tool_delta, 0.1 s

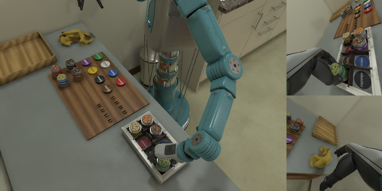R -297 632 1139, 0 100 0, -99 0 -12, 96, tips 15 -12 123, 21 106 124, 4 106 125. L 78 754 289, 1 100 2, 99 0 -15, 44, tips 14 -17 125, 21 -75 125, 4 -76 125. Base. Camera 841, 0 79 62, 100 0 0

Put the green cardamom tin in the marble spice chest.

R500500500 L500500517500500500485t501481497i500512498m500507498 B500500500
